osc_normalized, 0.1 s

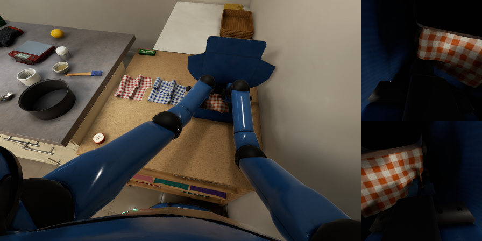R 758 -172 39, 54 8 -84, 84 -8 53, 16. L 767 -55 39, 52 -5 -85, -85 7 -53, 11. Base. Head 7 56. Camera 101 8 731, 55 7 -83, 12 -99 0

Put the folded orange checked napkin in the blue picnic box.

[0.000, 0.000, 0.000, 0.000, 0.000, 0.000, 0.66, 0.000, 0.000, 0.000, 0.000, 0.000, 0.000, 0.66, 0.000, 0.000, 0.000, 0.000, 0.000]
